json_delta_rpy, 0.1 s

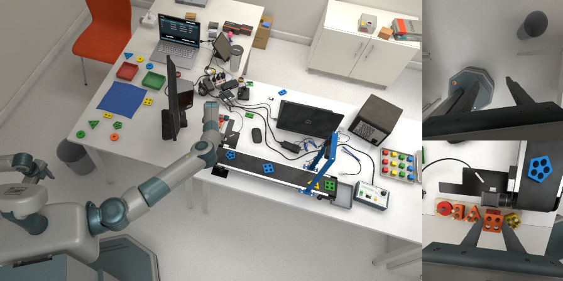R 574 -727 81, 0 0 -100, -85 52 0, 52. L 417 151 119, 1 0 -100, 90 -43 1, 78. Base. Camera -359 -486 1627, 50 -13 -86, -21 -98 3

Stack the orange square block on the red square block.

{"right": {"position": {"x": 0.1, "y": 0.2, "z": -2.5}, "grip": 0.33}}
